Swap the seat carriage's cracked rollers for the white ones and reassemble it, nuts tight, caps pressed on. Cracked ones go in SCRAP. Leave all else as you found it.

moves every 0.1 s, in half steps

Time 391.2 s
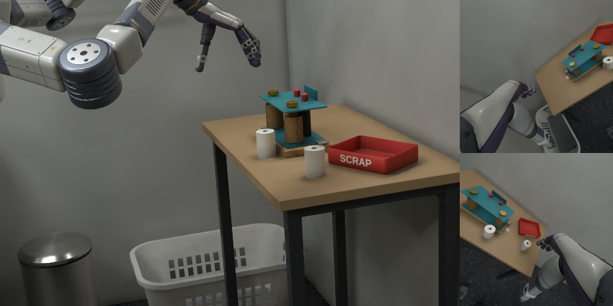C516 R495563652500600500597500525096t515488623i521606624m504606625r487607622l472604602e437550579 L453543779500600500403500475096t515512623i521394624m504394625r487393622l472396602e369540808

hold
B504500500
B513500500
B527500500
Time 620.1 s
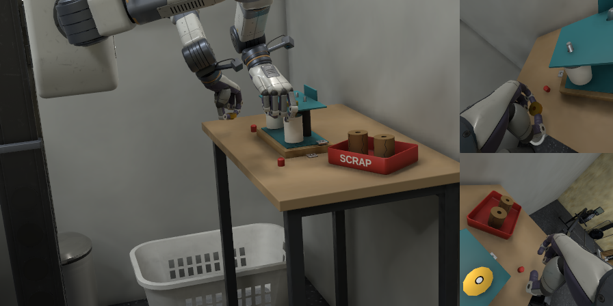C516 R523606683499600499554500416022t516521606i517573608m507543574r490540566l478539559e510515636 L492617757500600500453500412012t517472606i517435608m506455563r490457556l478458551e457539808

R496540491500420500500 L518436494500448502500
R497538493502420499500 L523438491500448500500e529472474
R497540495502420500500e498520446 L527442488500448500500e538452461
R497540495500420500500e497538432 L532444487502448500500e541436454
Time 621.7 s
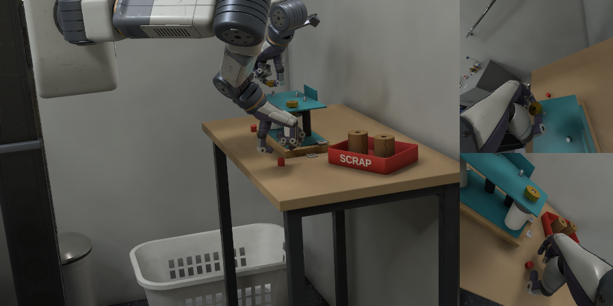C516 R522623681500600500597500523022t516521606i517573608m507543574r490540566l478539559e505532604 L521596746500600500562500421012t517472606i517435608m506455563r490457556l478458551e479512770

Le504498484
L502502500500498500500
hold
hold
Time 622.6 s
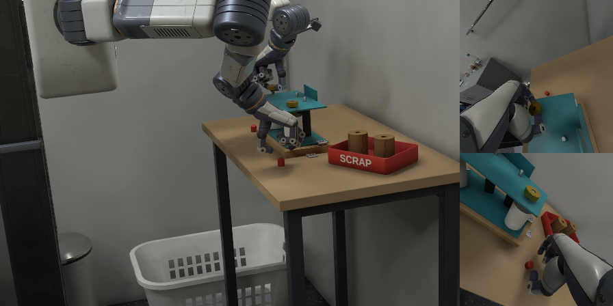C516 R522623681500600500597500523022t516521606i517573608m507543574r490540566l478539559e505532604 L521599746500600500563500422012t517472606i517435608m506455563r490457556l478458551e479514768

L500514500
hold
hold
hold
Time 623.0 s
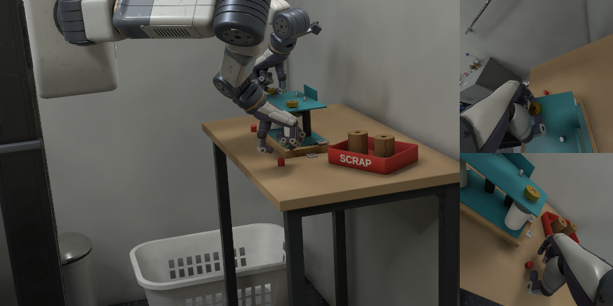C516 R522623681500600500597500523022t516521606i517573608m507543574r490540566l478539559e505532604 L521601746500600500563500422012t517473607i517435608m506455563r490457556l478458551e480515768

L500500500500506502500
L500500500500514502500
L500500500500536500500e495496513
L500500502498560500500t498496498
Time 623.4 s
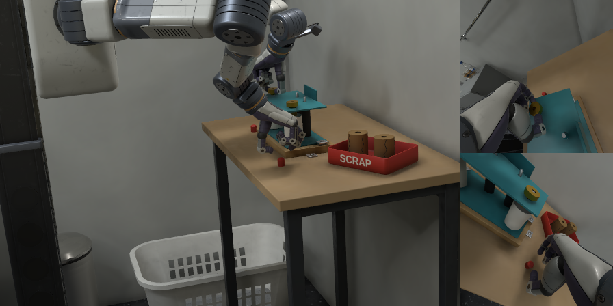C516 R522623681500600500597500523022t516521606i517573608m507543574r490540566l478539559e505532604 L521601746499600500555500417012t517473607i517435608m506455563r490457556l478458551e480515768

L500500502498588500500e485498546
L500500502500608500500e479506565
L500500502500618498500e473516580
L500500502500620498500
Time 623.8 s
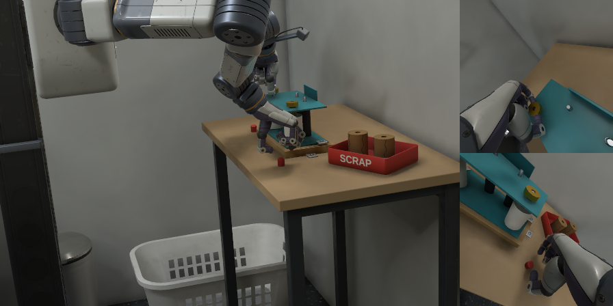C516 R522623681500600500597500523022t516521606i517573608m507543574r490540566l478539559e505532604 L521601746500600500484500401013t516473607i517435608m506455563r490457556l478458551e476515779

L500500502500620500500
L500500502500620500500e453472571
L502500500500618500500
L500500500498618500500
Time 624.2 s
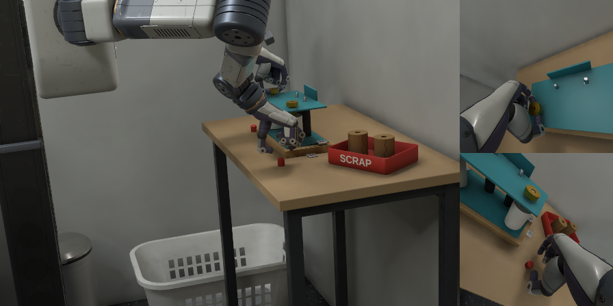C516 R522623681500600500597500523022t516521606i517573608m507543574r490540566l478539559e505532604 L522601746499600501419500441012t516473607i517435608m506455563r490457556l478458551e468511792

L500500500498618500500e429510592
L500500500498616500500e428528590
L500500500500610500500
L500500500500606500500
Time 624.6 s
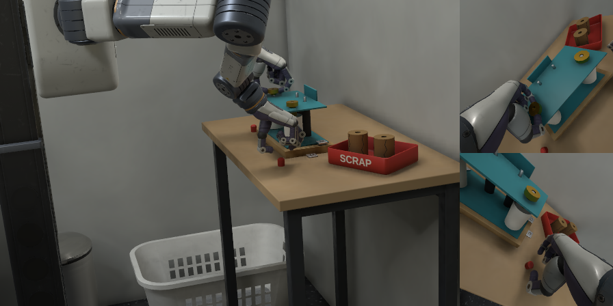C516 R522623681500600500597500523022t516521606i517573608m507543574r490540566l478539559e505532604 L522601746499600501401499512012t516472607i517435608m506455563r490457556l478458551e455514808

R499500498 L500500500500590500500
L500500500498568500500
L500500500498550500500
L500500502498544500500e506474485
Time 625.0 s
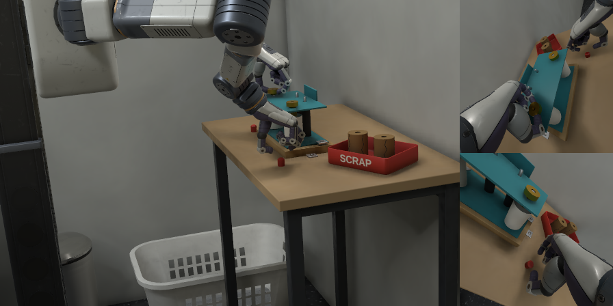C516 R522623681500600500597500523022t516521606i517573608m507543574r490540566l478539559e505532604 L522601746500600501416500553012t515472607i517435608m506455563r490457556l478458551e453508808

L502500500500542500500e499510504
L502500500500544500500t501496498e487558530
L500500500500552502500e485598540
L500500500500562502500
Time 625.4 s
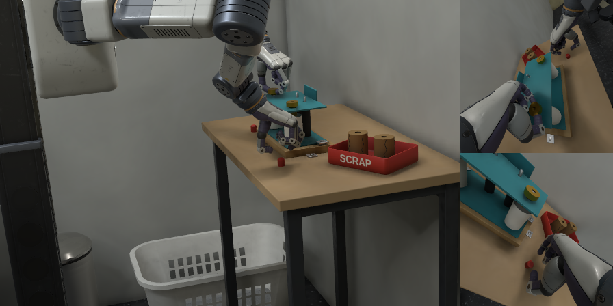C516 R522623681500600500597500523022t516521606i517573608m507543574r490540566l478539559e505532604 L522601746500600501432500573013t516473607i517435608m506455563r490457556l478458551e451516812

L500500500500568500500
L500500500500578498500
L500500500500594500500
L500500500500610500500e554550453
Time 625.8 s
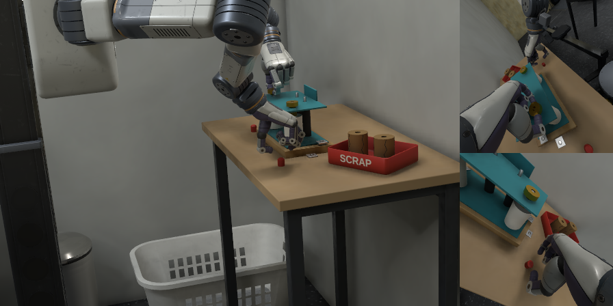C516 R522623681500600500597500523022t516521606i517573608m507543574r490540566l478539559e505532604 L522601746500600501484499599013t516473607i517435608m506455563r490457556l478458551e453531812

L500500498500618500500
L499500498500620500500e574516419
L498500500500620500500
L498500500500620500500
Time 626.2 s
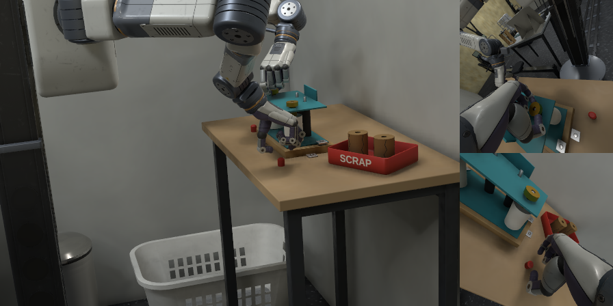C516 R522623681500600500597500523022t516521606i517573608m507543574r490540566l478539559e505532604 L522601746501600499558500581013t517473607i517435608m506455563r490457556l478458551e466536798

L498500500502622500500e561502403
L498500500502622500500
L498500500502620499500e541482419
L498500500502610499500
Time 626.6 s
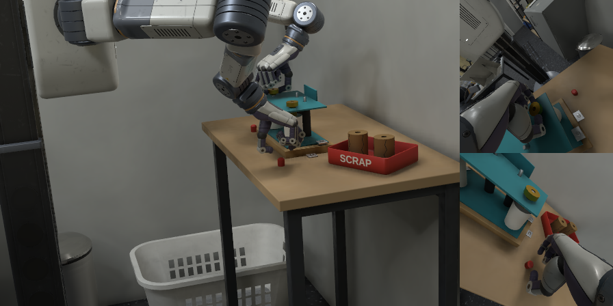C516 R522623681500600500597500523022t516521606i517573608m507543574r490540566l478539559e505532604 L522601745500600498599500517013t517473607i517435608m506455563r490457556l478458551e476536782

L498500501502592499500
L500500502502564500500
L500500500502534500500
hold
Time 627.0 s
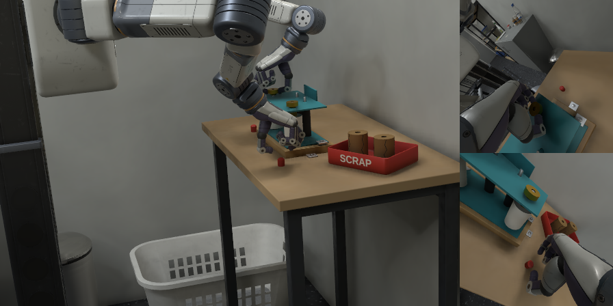C516 R522623681500600500597500523022t516521606i517573608m507543574r490540566l478539559e505532604 L521601745499600499598500480013t517473607i517435608m506455563r490457556l478458551e479534776

L500500500502502499500
hold
L500500500502498499500i501506498
L500500500500492498500t500498499i501502499
